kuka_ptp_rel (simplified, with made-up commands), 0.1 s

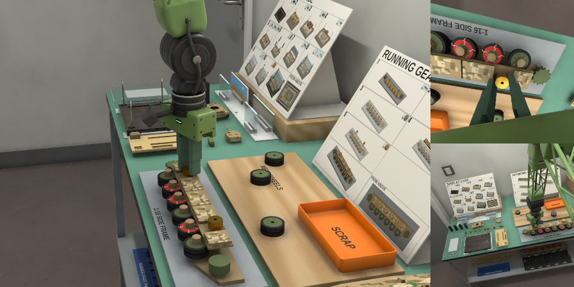R joints -4 60 110 0 10 -21, 805 52 57, 0 0 -100, -42 91 0, 24. Torso joints 858. Base. Camera 559 -1020 580, 25 89 -39, 96 -27 0

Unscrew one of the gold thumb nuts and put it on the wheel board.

PTP_REL {A1 0.00, A2 0.00, A3 0.00, A4 -0.01, A5 -0.01, A6 -8.31}
GRIP(0.0)
